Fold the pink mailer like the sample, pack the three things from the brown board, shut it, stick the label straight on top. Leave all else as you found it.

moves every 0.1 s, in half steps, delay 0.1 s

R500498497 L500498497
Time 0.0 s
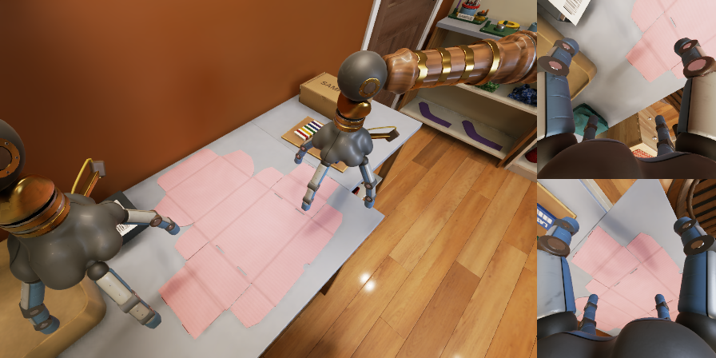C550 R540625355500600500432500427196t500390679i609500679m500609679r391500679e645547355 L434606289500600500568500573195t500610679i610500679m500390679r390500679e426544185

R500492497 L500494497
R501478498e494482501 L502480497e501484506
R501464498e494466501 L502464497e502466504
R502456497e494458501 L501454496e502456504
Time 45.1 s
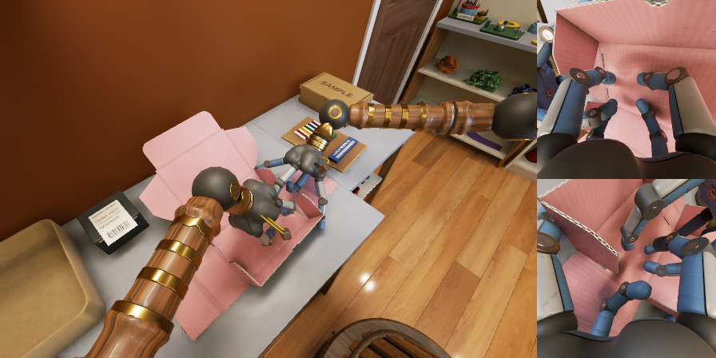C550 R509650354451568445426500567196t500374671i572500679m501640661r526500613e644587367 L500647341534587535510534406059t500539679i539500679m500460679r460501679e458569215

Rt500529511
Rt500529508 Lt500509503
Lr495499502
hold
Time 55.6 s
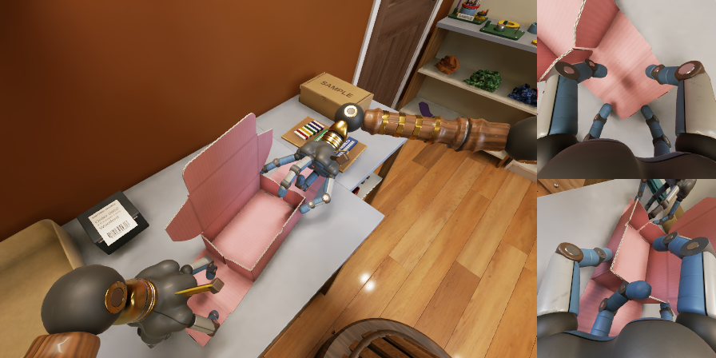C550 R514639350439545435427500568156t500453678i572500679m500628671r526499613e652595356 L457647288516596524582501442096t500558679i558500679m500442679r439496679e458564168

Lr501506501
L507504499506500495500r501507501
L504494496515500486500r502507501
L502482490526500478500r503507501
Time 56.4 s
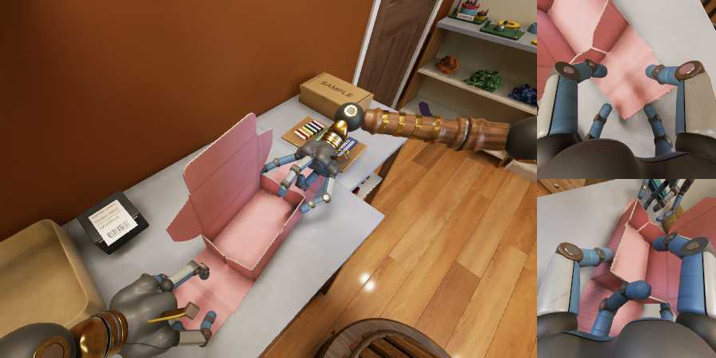C550 R514639350440545434426500568156t500453678i572500679m500628670r526499613e653595356 L456641285532583546582500442096t500558679i558500679m500442679r437503680e467571156

L501470499523500484500r509500498e529526487
L507472505516500488500r511499498e517520495
L511474509509500492500r512499498e506508503
L512476513r512499498e497502508
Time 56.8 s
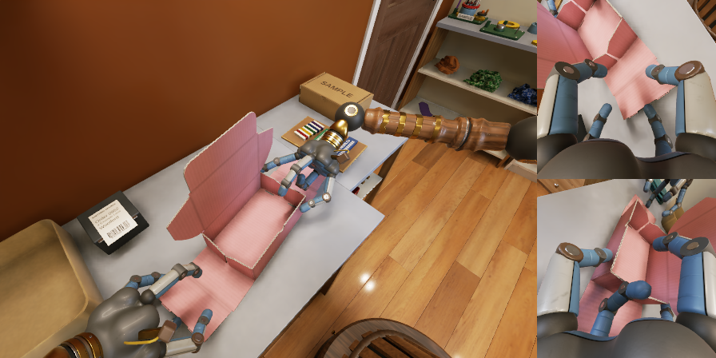C550 R514639350439546435427500568156t500454678i572500679m500629670r526499613e653595356 L455634285540572557582500442096t500558679i558500679m500442679r438502679e473576152

L516478518r512499498e494500511
L519480521r511499499e492500512
L520482522r510499499e494502514
L522484524r507499500e494504517
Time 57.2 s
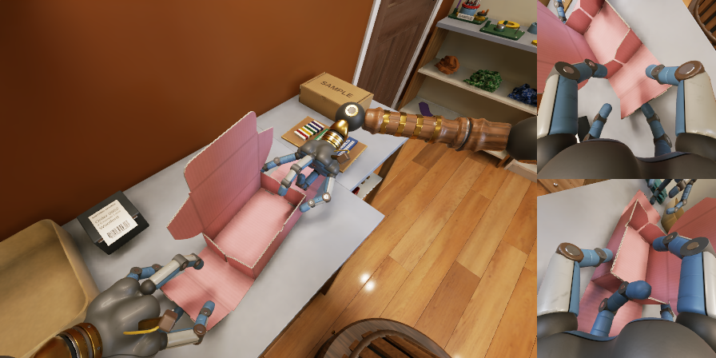C550 R514639350439545435427500568157t500454678i572500679m500630669r526499613e653595356 L457629288540572557582500443096t500558679i558500679m500442679r446501677e472574152

L523486528e494504517
L520490525504502499500r499499502
L509496510510512507500r495498503
L500498494515522516500r492498503
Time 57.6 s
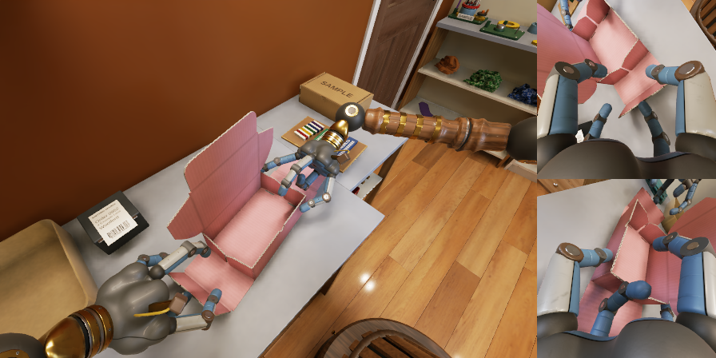C550 R514639350439545435427500568157t500454678i572500679m500630669r526499613e653595356 L461626292541571557581501441096t500558679i558500679m500442679r453501676e470574155

L493500487516524520500r490498503
L492500486516526520500r492499501
L491498484516526520500r496500500
L491498484513526520500
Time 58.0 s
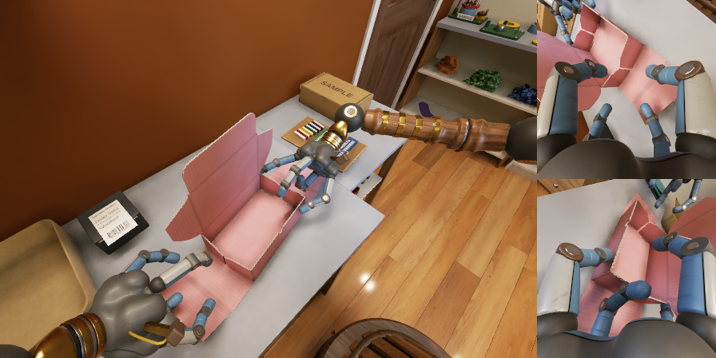C550 R514639350439545435427500568157t500453678i572500679m500629670r526499613e653595356 L459626290541570558566521428096t500558679i558500679m500442679r443499679e472575153

L492500483513526520500e496492496
L492500483515526522500r500501500
L491498484515524522500
L491498484513524520500
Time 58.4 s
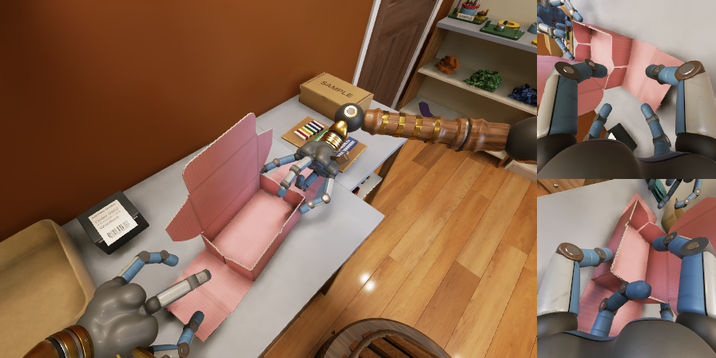C550 R514639350439545435427500568157t500453678i572500679m500629670r526499613e653595356 L456627286541571558546539420096t500558679i558500679m500442679r443500679e472574151

L487508477511522517500
L482522468509516513500
L480548467505508506500
L483566472e514518503
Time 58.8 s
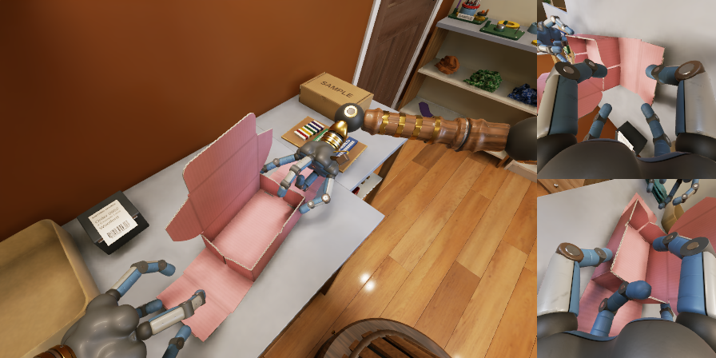C550 R514639350439545435427500568157t500453678i572500679m500629670r526499613e653595356 L452630281541570558530550419096t500558679i558500679m500442679r443500679e475575149

L491548484499500501500
hold
hold
L503498500
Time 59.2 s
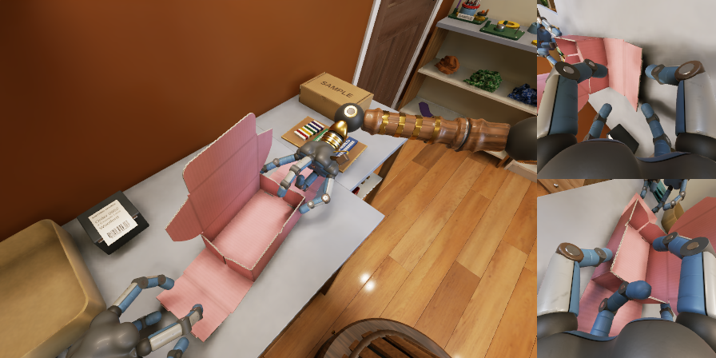C550 R514639350439545435427500568156t500453678i572500679m500629670r526499613e653595356 L450638278541571558529550418096t500558679i558500679m500442679r443500679e477578149

L504502502
L508518509
L515532519
L523528531
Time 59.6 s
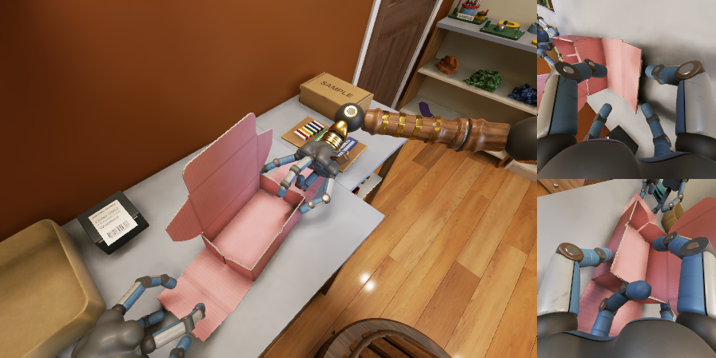C550 R514639350439545435427500568157t500453678i572500679m500629670r526499613e653595356 L451641279541571557529550418096t500558679i558500679m500442679r443500679e477579150

L529512541
L532502544e492508527
L535500544e490506525
L530500538e493506522
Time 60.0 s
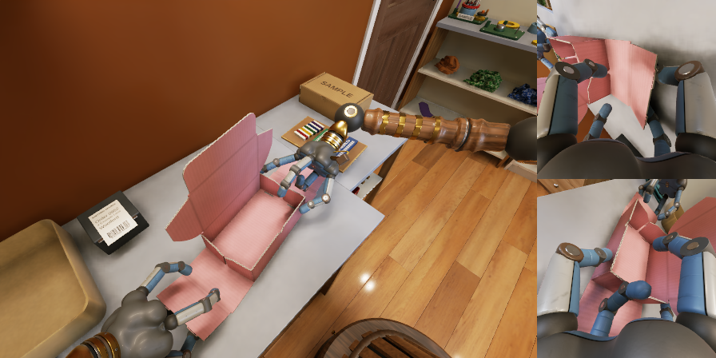C550 R514639350439545435427500568157t500453678i572500679m500629670r526499613e653595356 L457644288541571557529549418095t500557679i558500679m500442679r443500679e477582155

L523498528e496506520
L515488516t500502500e497502511
L509476510503500500500e494498505
L508468509e491492502
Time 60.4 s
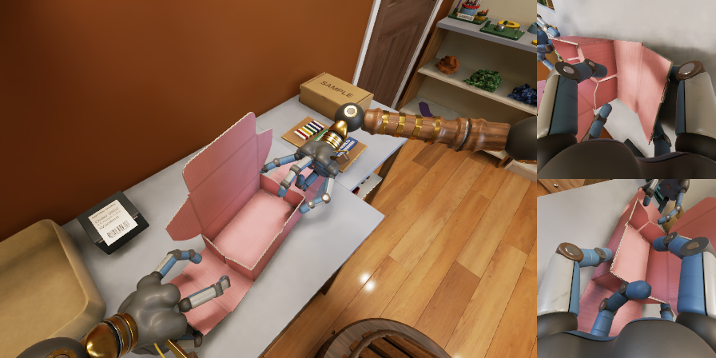C550 R514639350439545435427500568157t500453678i572500679m500629670r526499613e653595356 L461642294541571557529550418097t500559679i558500679m500442679r442501679e475582158

L509464510
L512460513501500499500t500499500
L513460518503500497500r500498500
L516460520507500496500r501498499
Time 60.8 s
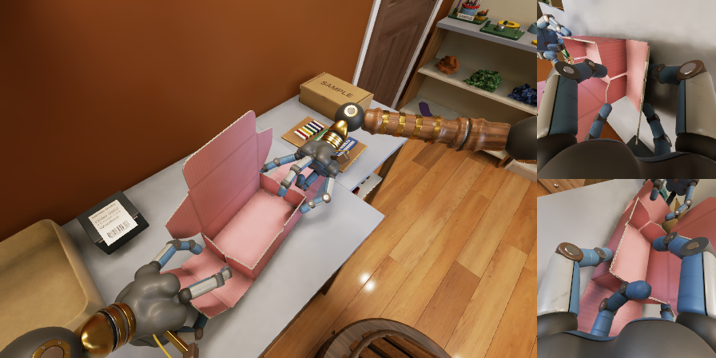C550 R514639350439545435427500568158t500452678i572500679m500630669r526499613e653595356 L463635296541570558529550418097t500559679i558500679m500442679r442501679e474580158

L520462522509500495500t500498500
L519464523510500493500
L520468525512500492500r501498500
L523472528513500491500r502498500e505514514
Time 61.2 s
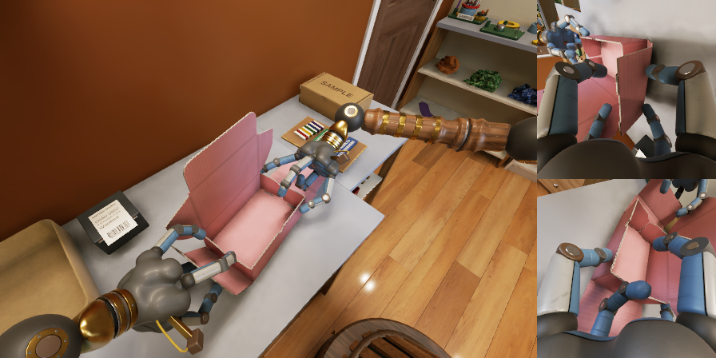C550 R514639350439545435427500568157t500453678i572500679m499629670r526499613e653595356 L466627301544565562531554422096t500558679i558500679m500442679r441501679e474581160

L524476529513500491500
L521480529512500492500
L523484528512500492500r503498500
L522490526510500493500t500501500
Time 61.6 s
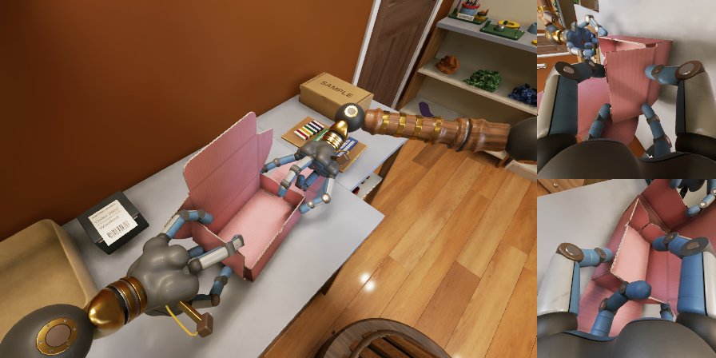C550 R514639350439545435427500568157t500453678i572500679m499629670r526499613e653595356 L471622308548557567535558426096t500557679i558500679m500442679r441500679e475585163

L519494523509500495500
L514496515
L504498502r501500500
L487498477503500500500
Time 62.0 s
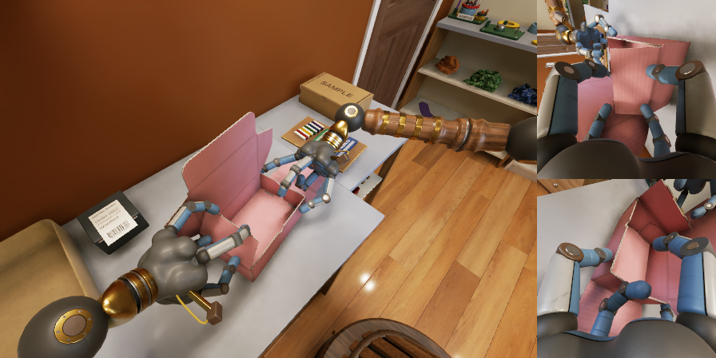C550 R514639350439545435427500568157t500453678i572500679m499629670r526499613e653595356 L474621312549552570537560429097t500558679i558500679m500442679r443499679e478588166

L471496456504500499500t500499500
L464494446r500501500e504492472
L464496443501502499500e501488472
L460498442501502499500e505492473
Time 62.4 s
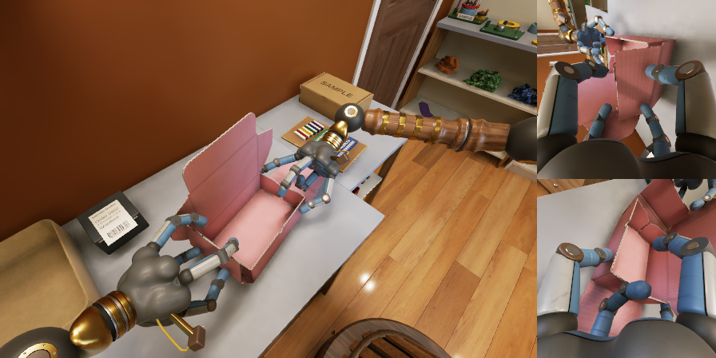C550 R514639350439545435427500568157t500453678i572500679m500629670r526499613e653595356 L468620303549551571537561430096t500558679i558500679m500442679r443499679e480588161

L457500436503500497500r499500500e510494475
L455504433503500497500e510494475
L453508432503500497500e508494479
L463526442e508500488
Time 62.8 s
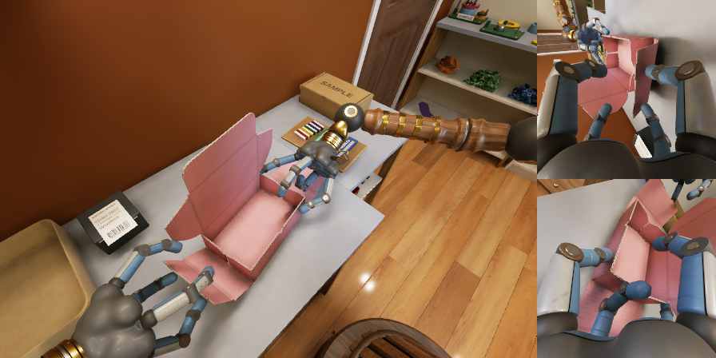C550 R514639350439545435427500568156t500453678i572500679m500629670r526499613e653595356 L458621289550548572538562432096t500557679i558500679m500442679r443500679e483587154

L474540456501502499500e507506499
L488530478
hold
hold
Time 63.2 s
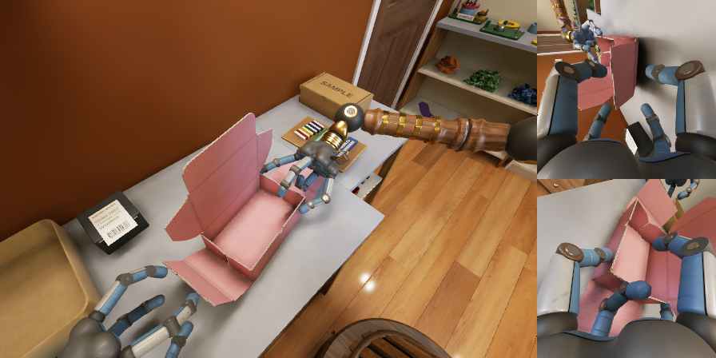C550 R514639350439545435427500568156t500453678i572500679m500629670r526499613e653595356 L452627281551546572539563432096t500557679i558500679m500442679r442500679e485588152

hold
Rt500496501m500500499
Rt500493501m500504496
Rt500492501m501505495
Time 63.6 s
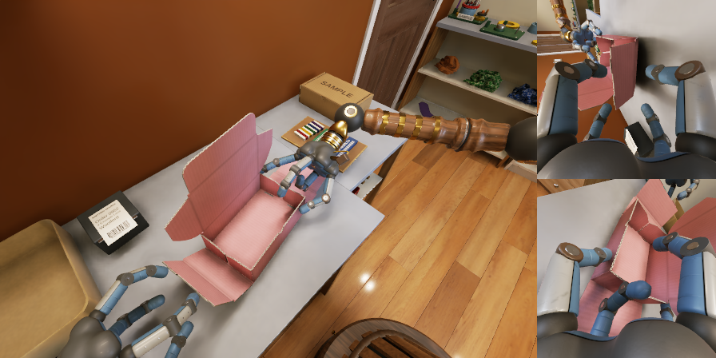C550 R514639350439545435427500568159t500451679i572500679m500629669r526499613e653595356 L453627281551547572539563432096t500557679i558500679m500442679r443500679e485587152

Rt500495500
Rt500502499m501498500
Rt500509498
Rt500508499
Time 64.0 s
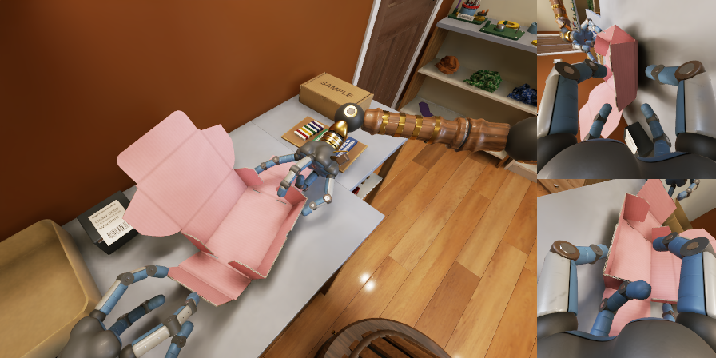C550 R514639350439545435427500568168t500445679i572500679m501633666r526499613e653595356 L453627281551547572538562432096t500557679i558500679m500442679r443500679e485587152

Rt500504500r500501500
Rt500500501
hold
Rt500499500
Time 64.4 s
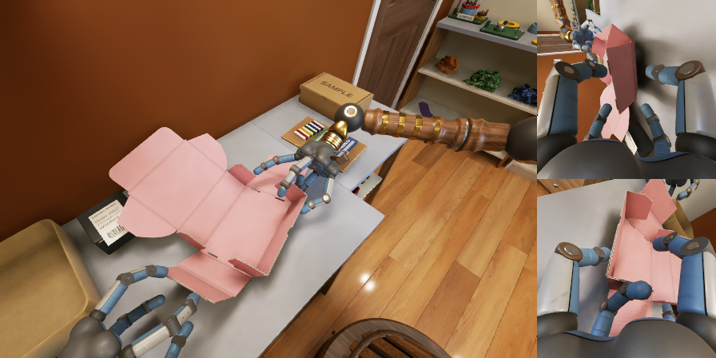C550 R514639350439545435427500568161t500451679i572500679m501632666r526500613e653595356 L453627281551547572538562432096t500557679i558500679m500442679r443500679e485587152

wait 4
R503498500
hold
hold
hold
L496458490499498501500t500494500i494500500m500506500r505500500
L496422484496496504500t500489500i489500500m500512500r511500500e481468474
